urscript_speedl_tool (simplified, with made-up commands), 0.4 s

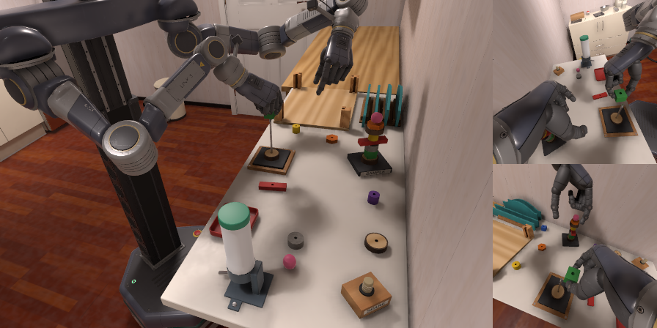R 32 414 825, 13 93 35, 93 0 -36, 12, tips 15 28 124, 16 66 125, 6 45 63, -10 43 56, -22 42 51. L 171 355 841, -38 93 3, 7 0 100, 38, tips 15 -10 125, 15 -83 126, 6 -44 74, -10 -40 66, -21 -39 60. Base. Camera 609, -5 59 81, 100 8 0

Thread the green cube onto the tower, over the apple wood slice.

right: speedl(in_tool([0.034, -0.011, 0.028, 0.00, 0.00, 0.00]), a=5)
right: rq_move(255)
right: set_thumb([0.000, 0.000, 0.000])
right: set_index([0.000, 0.000, 0.000])
right: set_middle([0.000, 0.000, 0.000])
right: set_ring([0.000, 0.000, 0.000])
right: set_little([0.000, 0.000, 0.000])
left: speedl(in_tool([0.000, 0.000, 0.000, 0.00, 0.00, 0.00]), a=5)
left: rq_move(155)
left: set_thumb([0.000, 0.000, 0.000])
left: set_index([0.000, 0.000, 0.000])
left: set_middle([0.000, 0.000, 0.000])
left: set_ring([0.000, 0.000, 0.000])
left: set_little([0.000, 0.000, 0.000])
set_base([0.000, 0.000, 0.000])
